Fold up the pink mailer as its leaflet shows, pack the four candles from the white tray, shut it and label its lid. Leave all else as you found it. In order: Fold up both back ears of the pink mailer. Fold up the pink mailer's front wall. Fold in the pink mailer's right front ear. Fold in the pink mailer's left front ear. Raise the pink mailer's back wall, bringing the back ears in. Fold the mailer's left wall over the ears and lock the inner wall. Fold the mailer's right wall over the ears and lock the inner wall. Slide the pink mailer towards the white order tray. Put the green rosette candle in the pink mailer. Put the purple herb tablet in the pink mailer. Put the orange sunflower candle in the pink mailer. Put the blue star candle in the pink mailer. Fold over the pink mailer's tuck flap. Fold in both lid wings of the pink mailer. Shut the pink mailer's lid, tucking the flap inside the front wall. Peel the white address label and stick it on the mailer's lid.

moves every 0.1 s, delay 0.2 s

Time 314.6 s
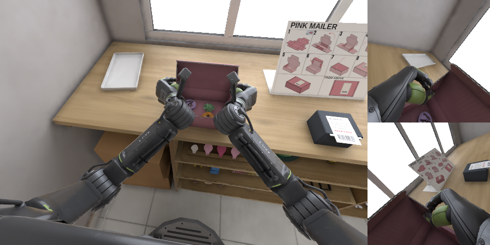C553 R547608368482539590598499520000t518541624i523555626m507554624r490543556l478542551e577617266 L494608375540539583590500456000t517459624i525445625m506446624r490457556l478458551e442620281 E508553

R494521491508498502500 L505520489507503495500
R495515495504498502500 L506514493504503497500e493503492
R495509500
hold
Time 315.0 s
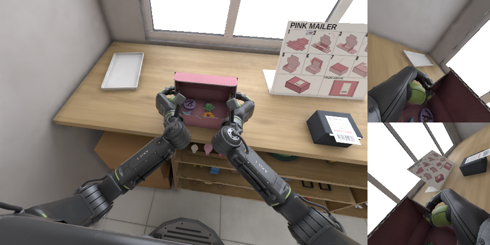C553 R546614364481524595598499520000t517542624i523555626m508555625r490543556l478542551e578620259 L494614371543524587590500456000t517459624i526444625m506446625r490457556l478458551e438623275 E508553

R495505501498497500500m497486493
hold
L505502500
R495504501498498499500 L503502500
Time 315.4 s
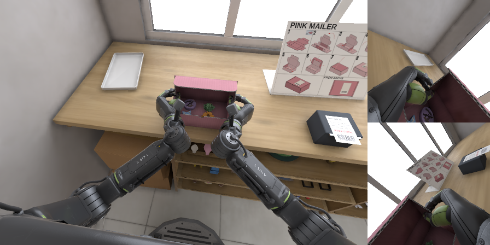C553 R546614364481522596598499520000t517542624i523555626m508555625r490543556l478542551e578620258 L494614371543523588590501456000t517459624i526444625m506446625r490457556l478458551e438623275 E508553

R495504500498499498500 L501501500498504500500
R495504499498499498500 L500500500
R495504498498499498500t502522490i498485493m498489494 L500499500498504499500
R495503498t500508497i499495498m499496498 L501499500
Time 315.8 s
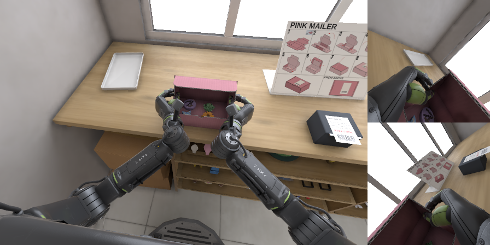C553 R546614364482523596598498519000t517542624i523555626m508555625r490543556l478542551e578621258 L493614371544523587589500455000t516459624i525445625m506446625r490457556l478458551e436623274 E508553

R496502499t500499500i499501500m500501500
R497502499498497500500t499497500i499502500m500503500
R498501500t499495500i500504500m500505500
R500500500499497500500t498484500i499510499m501514499r500498504l501498502
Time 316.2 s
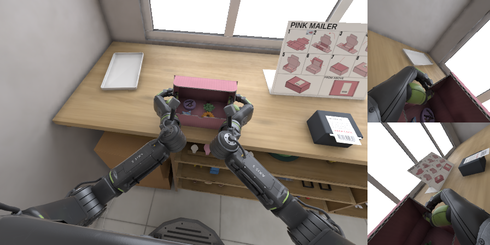C553 R546614363482524596598496519002t518540624i523557626m508556625r490543556l478542551e578621258 L492614371546523586588499453000t516459624i525446625m506446625r490457556l478458551e435623274 E508553

Ri500512498m500516499r500499503l500499503
R501498500t499490500i500512498m498511500r500498507l500498506
R501497498500498499500i501504500m498501501r500499504l500500504
R503494487499496499500i500499501m498497501e516497492
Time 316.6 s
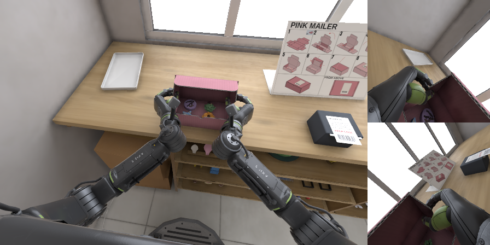C553 R545614363479525595597497522029t516526624i523569625m509571624r490542559l478540554e579620258 L493614371546523586588499453000t516459624i525446625m506446624r490457556l478458551e435623274 E508553

R506492475498494499500t500492500i500504500m499504500r500500502l501500502e524496484 Lt501472486m499514492
R508487471497493499500t500490500i500508500m500509500l500500502e528494481
R510482472495492498500m500508500r500500502e531490484
R513474474492490497500r500500502l500500501e536483491 Lm503512494
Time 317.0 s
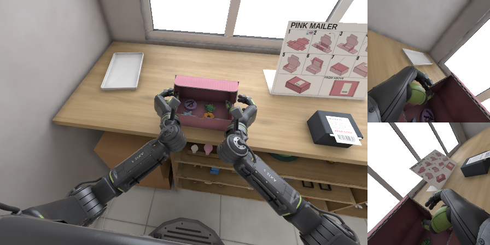C553 R547612356473527592596496529038t515521624i523573625m506573625r490541563l478540558e588619252 L493614371546523586588499453000t515459624i525446625m504446624r490457556l478458551e435623274 E508553

R515466478489488495500t500495500i500504500m500504500e539476499
R513460484487487490500t500484500i500515500m500515500r500499501e537469511
R508459491486486486500l501499501e531464522 Lm498513493
R501460500487484483500e522463532
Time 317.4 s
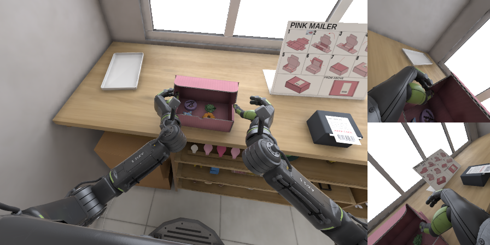C553 R552600345461542582589495545054t515513624i524581625m506581625r490541565l478540559e604609252 L493614371546524585588499453000t516459624i525447625m508446624r490457556l478458551e435623274 E508553

R495462506487483480500e513463539
R491464510487483477500i500501500e505461544
R489465513488483476500e498460544
R485470515489484477500e491463542
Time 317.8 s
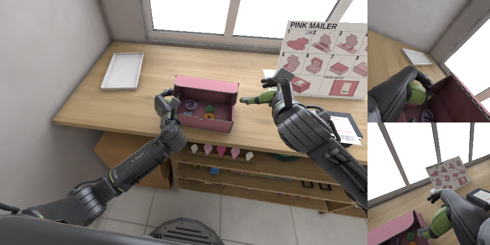C553 R552584345459567562573483566079t515499624i524594625m506594625r490540566l479539560e610592268 L493614371546524585588499453000t516459624i525447625m508446624r490457556l478458551e435623274 E508553

R480476516489484479500
R471488519490485480500
R463499522491487481500
R457507524492488482500
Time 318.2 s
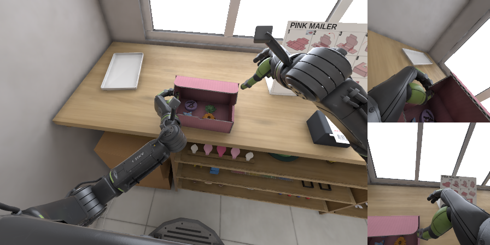C553 R546574352473588539547476585080t515499624i524594625m506594625r490540566l479539560e603577286 L493614371546524585588499453000t516459624i525447625m508446624r490457556l478458551e435623274 E508553

R455511525493488484500
R457514523494489485500
R462515520494491487500t500506500i500495500m500495500e463487520
R471517514496493491500e472492513
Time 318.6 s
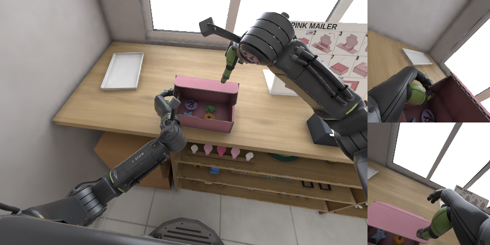C553 R528578362492597524523478595080t515499624i524594625m506594625r490540566l479539560e586571299 L493614370546524585588499452000t516459624i525447625m508447624r490457556l478458551e435623274 E508553

R481518508498495494500t500506500i500495500m500495500
R491520501499498497500t500504500i500498500m500499500
R497521497t500510500i500495500m500495499r500500498l500500498
R500521496t500505500i500495500m500495500r500501500l500500499
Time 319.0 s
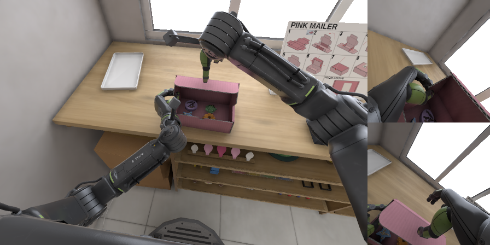C553 R517586367503598518511482598069t515505624i524589625m506589625r490540566l479539560e578569302 L493614370547524585588499452000t516459624i525447625m508447624r490457556l478458551e435623274 E508553

R501522497t500510500i500490500m500490500r500500501
R501520499501500500500t500511500i500488500m500488500r500500501l500500501
R501518500502500500500t500505500i500498500m500498500
R501514501503500500500t501515498i499494499m500494499r500500498l500501499
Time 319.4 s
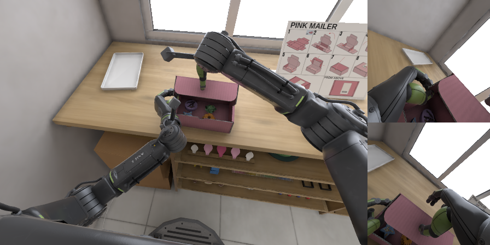C553 R517595366503598517511482598053t515513624i524581625m506581625r490540566l479539559e578575301 L493614370547524585588499452000t515459624i525447625m508447624r490457556l478458551e435623274 E508553

R501510501504500500500t501509499i500498499m500498499r500500497l501500497 L500499500
R501505501504501500500t501504500i500498500m500499500l501500497
R501503502505501500500r500501498l500500498
R501502501505500499500
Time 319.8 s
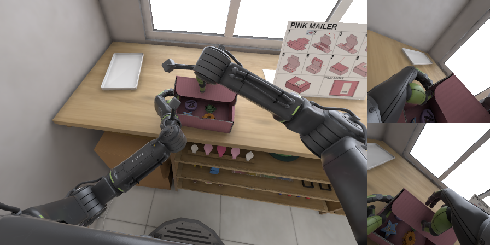C553 R517600367504598521511478597037t514522623i523574625m506575624r490540564l479539557e579577300 L493614371547524585588499452000t515459624i525447625m508447624r490457556l478458551e435623274 E508553

R501502501505500499500
Rt501502500
hold
Lt503471486i495514494
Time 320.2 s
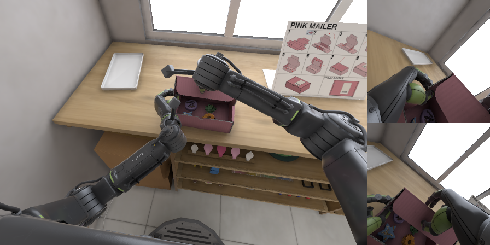C553 R517600367505596527510472595041t514520624i523575625m506576625r490541562l478539556e579578299 L493614371547524585588499452000t515459624i525447625m508447624r490457556l478458551e435623274 E508553

hold
Rr500500499
R502501499500502501500l501501499 Li497515493
R503501499500503501500 Lt502478490i499512494m498510495
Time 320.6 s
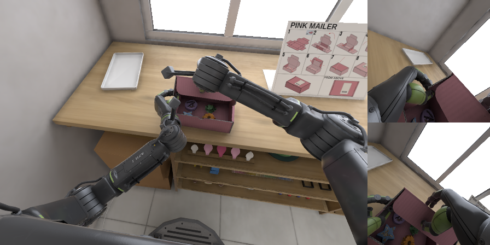C553 R517600367505596528510472595041t514520624i523575625m506576625r490541562l478539556e579578299 L493614371547524585588499452000t516459624i522447625m508447624r490457556l478458551e435623274 E508553

R503500498500504501500 L500499500499502501500t500492497i501504498m499503498
R503500498499504501500e500498501 L500499500499503501500t500501500i501499500m500499500
R503500498499504501500t500506500i500497500m500496500 L500498500500503500500t499503500i500497500m501496500
R503500498499504501500 L500498500500503500500t499504500i499495500m501495500
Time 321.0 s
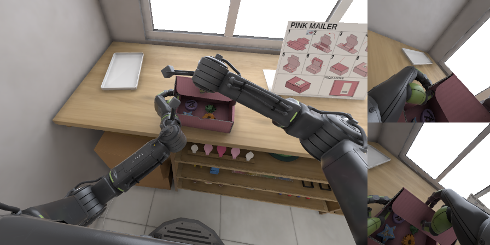C553 R517600367505596527515473595040t515520624i523575625m506576625r490541561l479540555e579578299 L493614371548525584587499451000t516461624i523446625m507446624r490457556l478458551e434623274 E508553

Ri500497500 L500497500500503500500t499515499i501484500m500485500r500501504l500502504
R502500499t499497500i500499500m500499500r500499505l500499504 L500497500501503500500t500514500i501487501m499487501l500501503
Rt499496500 L500497500501503501500t500509500r500502507l501502505
Rt499496500r500499503l500499503 L500498498500504501500r500501503l500500503
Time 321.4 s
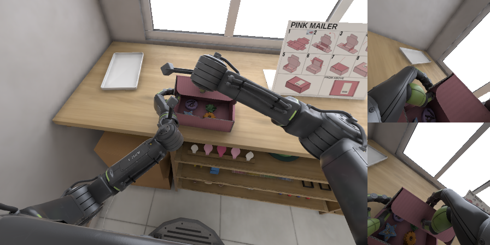C553 R518600366505597525518475595035t516523624i524574625m506574625r490541562l479540555e579578299 L493614371551525582585499447020t515470624i523436625m508436624r490458558l478460553e432622274 E508553

Rt500498501r500500501l500500501 L494498490500505500500m499500500r500500502l500500503
L487499481500506500500r500500502l500500502e471496488
L484498477500508501500
Rt500507499i500497500m500498500r500501499l500500499 L484498478499509502500t500506500i500494500m500494500r500500502l501500501
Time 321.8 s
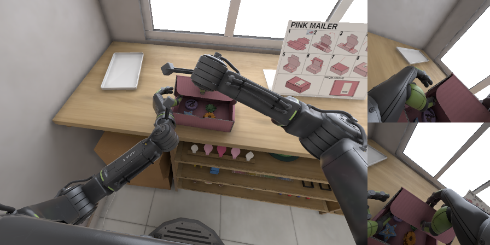C553 R518600366505597525518475595041t515518624i524574625m506574625r490540566l479539559e579578299 L492614368556525579581500442030t515476624i523431625m507431625r490459562l478460557e424621271 E508553

Rr500500497l500500497 L485497482497511504500t500510500i500490500m500490500r500500502l501500501
Rt500506499 L485496486496514506500
Rt500504499i500498499r500500497l501500497 L486496490494517509500l500501501e452466509
Rt500503500m500499500l500501498 L487495493492520512500r500500501
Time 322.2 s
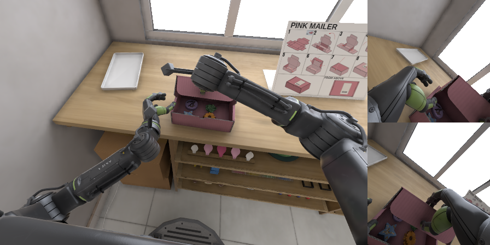C553 R518600366505597525518475595039t515519624i524573626m506574625r491540564l479539557e579578299 L485613359567530568571501430044t515483624i523423626m506423625r490459565l479460559e407615268 E508553

Rt500502500i500499500l500501500 L488495497490521515500
Rt500503499l500500501 L491496500490522516500t500505500i500495500m500495500
Rt501504499m500498499 L496498506491523516500
L501499513492523515500
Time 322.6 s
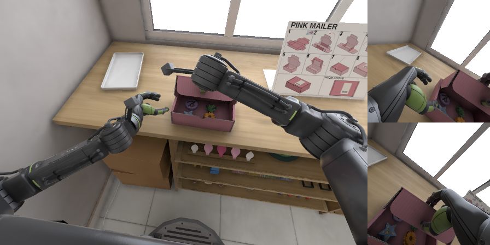C553 R518600366505597525519474595040t515518625i524573625m506574625r491540562l479540556e579578299 L480613356575551541547503412050t515486624i523421626m506421625r490459566l478461559e389594276 E508553

Rt501505500i500498500r499501499l500500499 L508501521492523515500
Rt501506500i500497500 L514504527493523516500
Rt501507499i499497499r500501498l500501498 L518505531495523516500
Rt501506499r500501498 L519504529496522515500
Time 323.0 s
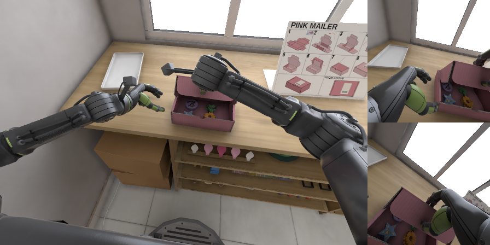C553 R518600366505597525519474595040t515519624i524573626m507573625r490541562l479540556e579578299 L481615362569571508513499401059t515490624i523416626m506416625r490459566l478461559e390580290 E508553

Rt500504500i500498500 L513501517497514510500
Ri500499500
Rt500505500i500498500
L500499498
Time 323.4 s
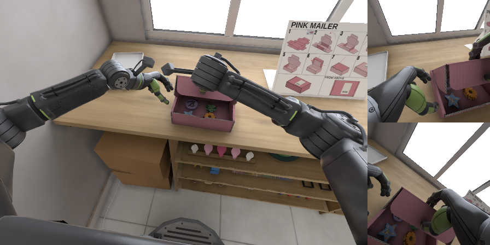C553 R518600366505597525518474595039t515519624i524573625m507573625r490542560l478541554e579578299 L486617371555582488488493401059t515490624i523416626m506416625r490459566l478461559e399576301 E508553

Rt500503499i500498499m500499500r500499501l501499501
Rt501502499i500499499r500499502 L504502499
Rt501501500i500499500m500499500l501499502 L509507499
Rt501504500i500498500m500498500r500500502 L512511499501500499500
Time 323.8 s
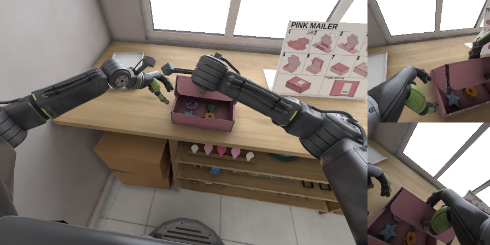C553 R518600366505597525519474595039t515519624i524573625m507574625r490541560l479540555e579578299 L486617371555582488489494401059t515490624i523416626m506416625r490459566l478461559e399576301 E508553

Rt501508499i500496500m500497500r500501500l500501500 L512512498
Rr500501498l500501498 L508509498
Rm500496499 L504503499500499500500
Rt500505499m500497499r500500497l500500498 Li501499500
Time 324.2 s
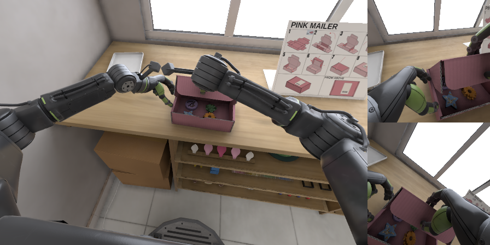C553 R518600366505597525519475595039t515520624i524573625m507574625r490541562l479540556e579578299 L490622371556582489488495401059t515491624i523416625m506416625r490459566l478461559e402579302 E508553

Rt500503500i499497500r500500499
Rt500502500i499498500m500498500l500500501
Rt501502500m500499500r500500502 L502503498i500498500
Ri500499500l501499502 L502505498
Rt501502500r500499503l501499502 L502507498t500499501
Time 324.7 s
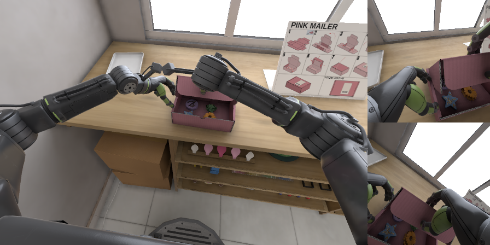C553 R519600366505597525519474595039t515519624i523573626m507573625r490542559l478540554e579578299 L491622371556582489489494401060t515491624i524417625m506416625r490459566l478461559e402579302 E508553

Li500498500
Rt501501500r500499502l500500502 L503508497
Rm500499500r500500502 Lt498499500i500501500
L504508497t497498500i500501500
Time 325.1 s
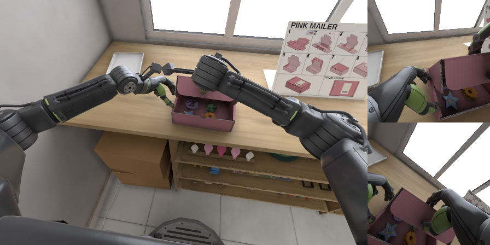C553 R519600366505597525519474595040t515519624i523574626m507574625r490541562l479539556e579578299 L490622372557582489489494401061t517492625i524415625m506416625r490459566l478461559e402579303 E508553

Rt501502500 L504509497t498499500
Lt498494500i500503500m500502500r500500499l500500499
Lt499492500m500503500r500500497l501500497
hold
Lt498493500r500500497l501499497
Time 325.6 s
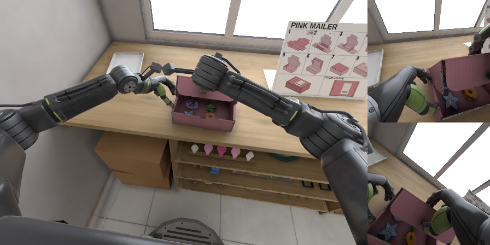C553 R519600366505597525519474595041t515518624i523574626m507574626r490541564l479540558e580578299 L491622372557582489489494401061t517492624i524415625m506418625r490459565l479461558e403579303 E508553

Lt498494500m500499500r500500497
R502502499503500500500t502507499i500497499m499497499r500500499 Lt498496500i499502500r500499498
R503505497508500499500t502509499i500496499m499496499r500500498l500500498 Lm500498500
R504508495512500498500t502508499r500500497 Lt498497500r500500501l500500501
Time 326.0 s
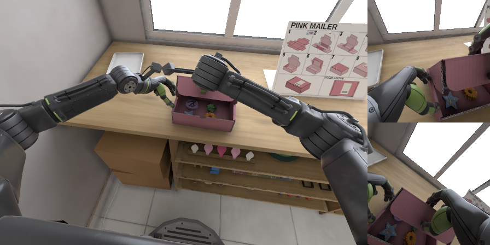C553 R519600366505596527519473594040t515519624i523573626m506574625r490541564l479540558e580578299 L491622372557582489489494401061t517492624i524415625m506418625r490459561l479460555e403579303 E508553

R503510493513500497500t501506499m500496499l500501498 Li500501500
R503511492513500497500i499496499r499501498 Lt498497500r500500502l500500502
R502513491512500498500t499504499l500501499
R501514490512500498500 Lt498498500r500500502
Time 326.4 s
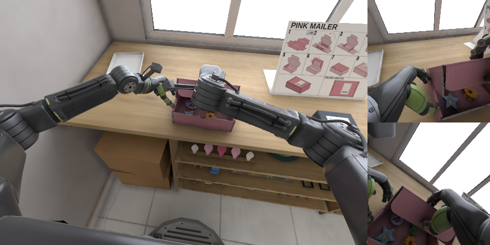C553 R519603364508589544517455588035t516522624i524572625m506573625r490541561l478540555e583583296 L491622372557581489489494401061t517492624i524416625m506417625r491459562l479460556e403579303 E508553

R500515490513500497500i500497500r500500499l501500499 Lm500499500l500500501
R501515491513500497500e501511493
R501515492513500498500e501510493 L503509496
R501516492512500498500
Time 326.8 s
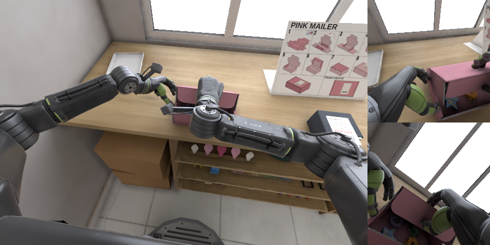C553 R519608361511579560515439578035t516522624i524572625m506572625r490541560l479541554e584589292 L491622372557581489489494401061t518492624i524416625m506416625r491459564l479460558e403580303 E508553

R501517493512501497500r500501499l500500499
R501517494513501497500
R501516495513500498500
R502513496510500498500 Ll500501501
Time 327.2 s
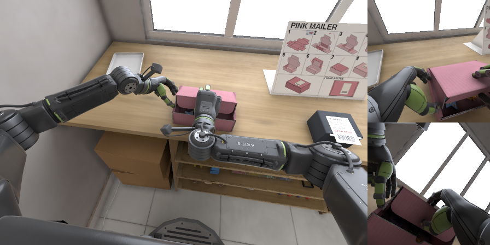C553 R518614358514566574513425565035t516522624i524572625m506572625r490542559l478541553e583594289 L491622372557581489489494401061t518492624i524416625m506416625r491459564l479460558e403580303 E508553

R502507498r500500499 Lr499501501
Rt499504500
hold
hold
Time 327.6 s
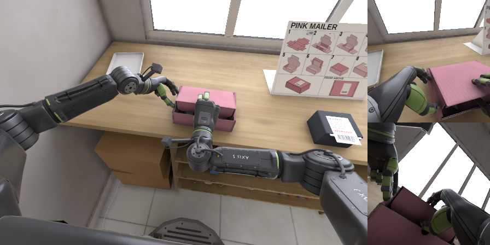C553 R518617357515559579511419558036t516522624i524572625m506572625r490542558l478541553e582597287 L491622372557581489489494401061t518492624i524416625m506416625r490460565l478461559e403580303 E508553

R502500500495500501500t499502500i500498500m500499500
R502499499490500502500t500500499i500499500m500499500e503494503
R502498498489500502500t500498500i500502500m500502500
R502499498488500501500t500497500i500504500m500504500
R501499497488500501500t500494500i500508500m500507500r500500502l500500502
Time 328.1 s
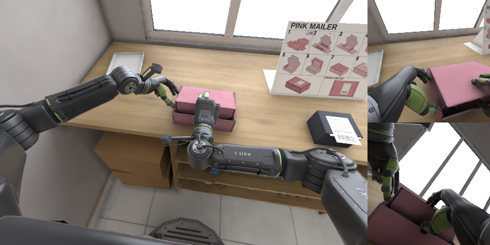C553 R518618356514568572513427567040t516519624i524574626m506574625r490542558l478541553e583595288 L491623372557581489489494401061t518492624i524416625m506416625r490460565l478461559e403580303 E508553

R501499496488500502500t499498500i500502500m500502500r500498503l500499502 L502508496
R501501496487500503500t498488500i500509500m500509500r500498503l500499504 L498501497
R501502496486500503500t498486500m500508500r500498503l501499504 L494493499
R500504495484500502500t498484500m500507500r500499503l501499503e499494505 L490485500501500500500
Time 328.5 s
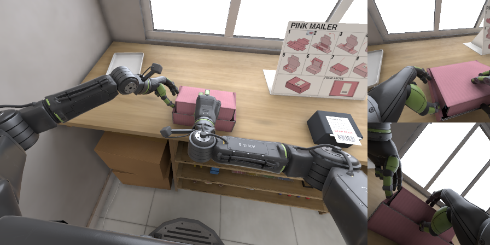C553 R518618354511580558515441579049t516518624i524582626m506581625r490540561l478540556e584594289 L490622372557582489489494401061t517491624i524415625m506416625r490460565l478461559e402579303 E508553

R499503495484500502500t500496500i499501499r500500502l500500502e498493506 L487477499t499500500i500499500r500500501l501500501
R499504495484500503500t500502500r500500502l500500501 L485476495i500499500
R500503496490500502500i499498500m500499500 L491484495
Rt500503500i500497500m500497500r500500502
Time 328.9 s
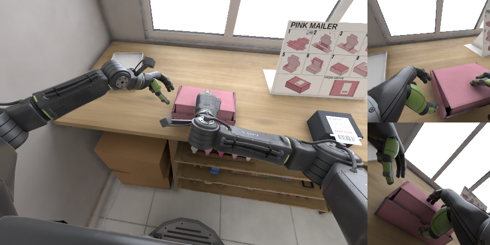C553 R517620352508592538516461591069t515505624i523589625m506590625r490540564l478539559e583592290 L485615371557582489489495401060t515490624i524416625m506416625r490460566l479461560e397575300 E508553

Ri500496500m500495500r500501501 L501499499
R501499499m500494500r500501501 L501499499
Ri500496501m500494500
Ri500496501m500494500
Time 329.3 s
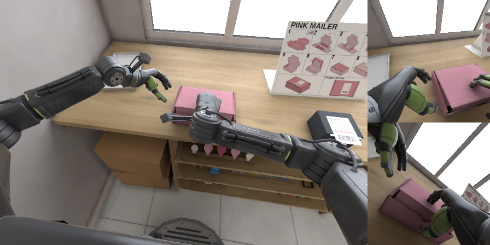C553 R517620351508593535516464592065t515508624i523587625m506589625r490540566l478539559e583592290 L484614370557582489489495401060t515490624i524416625m506416625r490460566l479461560e397575300 E508553

hold
Rm500494499
hold
R500504498494500502500 L493488494
R500509497484500504500m500496500 L480472487
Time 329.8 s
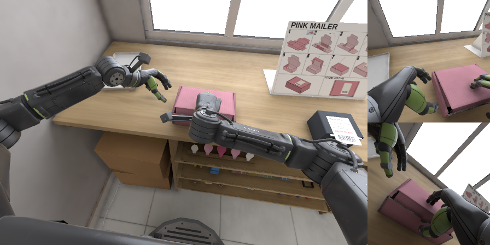C553 R517620351508593535516464592062t515508624i523585626m506586625r490540566l478539559e583592290 L484614370557582489489495401060t515490624i524416625m506416625r490460566l479461560e397575300 E508553

R499508496484499504500 L479472487
R499503497 L490486492
R501501499498500501500i500501499
hold
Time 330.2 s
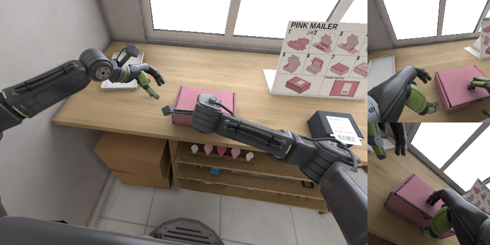C553 R517623350504598518517481597061t515508624i523584626m506584625r490540566l478539559e582592291 L477605367557582490489495401060t515490624i524416625m506416625r490460566l479461560e390570295 E508553

Ri500502500m500499500
R501500499
Rm500500501
Rm500501501
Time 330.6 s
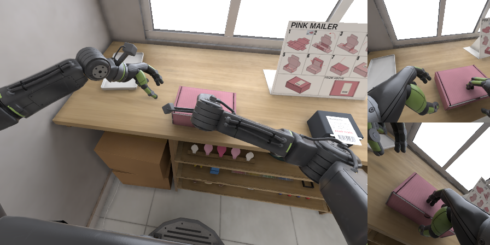C553 R517623350503598518517482597061t515508624i523586625m506583625r490540566l478539559e582592290 L477605366557582489489495401060t515490624i524416625m506416625r490460566l479461560e390570295 E508553

L502499499
hold
Rm500501501
Rm500502501
hold
Rm500503500
hold
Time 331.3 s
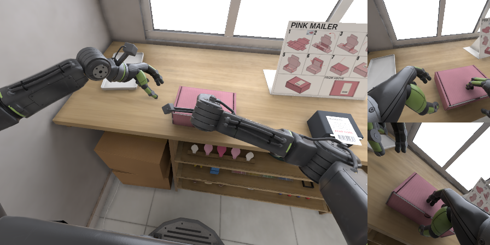C553 R517623350503598517517482597061t515508624i523586625m506584626r490540566l478539559e582592291 L477605366557582489489495401060t515490624i524416625m506416625r490460566l479461560e391570296 E508553

R501501500m500503500
hold
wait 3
R502488498
R504477497m500502501
